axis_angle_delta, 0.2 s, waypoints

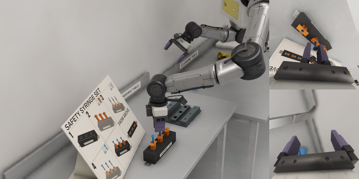R 314 -238 151, 67 0 -74, 58 -62 52, 94. L 506 449 111, 0 0 -100, 1 100 0, 21. Base. Camera 682 1614 837, -7 -90 -43, -99 10 -5

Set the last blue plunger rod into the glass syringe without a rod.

right position: 0.1 0.0 0.0
left position: 1.7 -3.3 2.2; rotation: 0.15 -0.58 0.80 1.9; gripper: 3.0
base: 0.0 0.0 0.0
